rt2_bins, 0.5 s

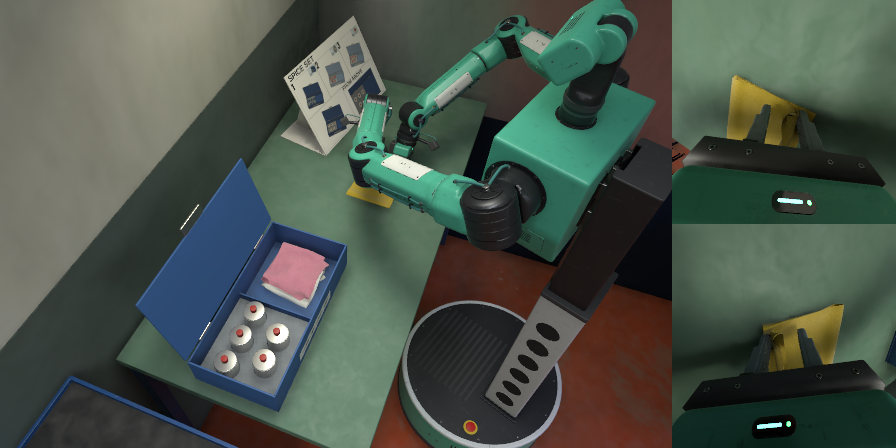R 505 -70 877, -11 41 -90, -30 85 43, 38. L 609 -35 875, -16 40 -90, 31 -85 -43, 38. Base. Camera -140 946 2135, 41 -46 -78, -75 -66 -1

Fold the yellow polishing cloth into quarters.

0 127 128 128 120 125 128 167 128 129 129 117 124 128 167 128 128 128
